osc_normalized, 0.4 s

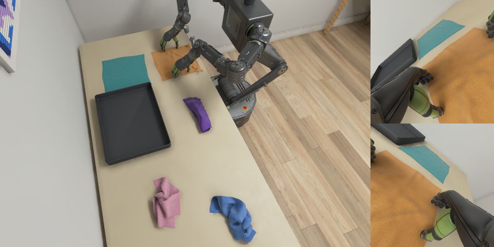R 474 -123 795, 2 5 -100, 100 0 2, 76, tips 15 1 124, 21 92 125, 4 92 125, -13 93 122, -27 94 107. L 474 111 795, 2 -4 -100, -100 3 -2, 76, tips 15 -1 124, 21 -92 126, 4 -92 125, -13 -93 122, -27 -95 107. Base. Camera 789 1081 1835, -17 -49 -85, -95 33 0

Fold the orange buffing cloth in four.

[0.000, -0.002, -0.005, 0.000, 0.000, 0.000, -0.35, 0.001, 0.066, 0.006, 0.005, -0.040, 0.006, 0.002, -0.022, 0.002, 0.000, -0.039, 0.000, 0.000, -0.031, 0.012, 0.000, 0.001, -0.002, 0.000, 0.000, 0.000, -0.35, 0.003, -0.075, 0.006, 0.000, 0.030, 0.006, 0.000, 0.018, 0.000, 0.000, 0.041, 0.000, -0.001, 0.032, 0.014, 0.000, 0.000, 0.000]
